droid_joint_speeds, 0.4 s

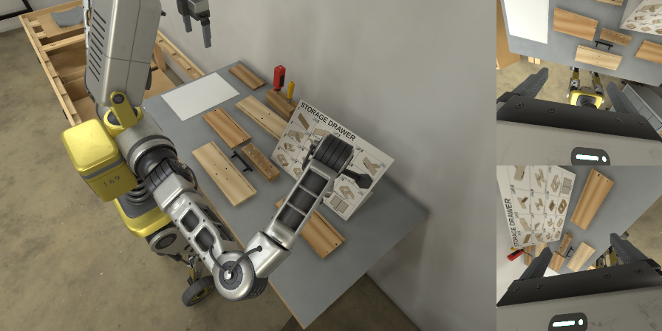R joints 27 95 3 102 -71 100 -113, 362 -434 397, 27 20 -94, -72 -61 -34, 110. L joints 156 28 -123 85 -36 102 -134, 373 155 533, 0 0 -100, 0 -100 0, 110. Torso joints 470. Base. Camera -21 -645 1001, 36 48 -80, 80 -60 0

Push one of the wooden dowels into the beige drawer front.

[0.72, -0.63, -0.73, 0.27, -0.35, -0.12, 0.38, 0.00, -0.01, 0.01, 0.02, 0.01, -0.01, 0.00, 0.02, 0.00, 0.004, 0.000, 0.000, 0.000]
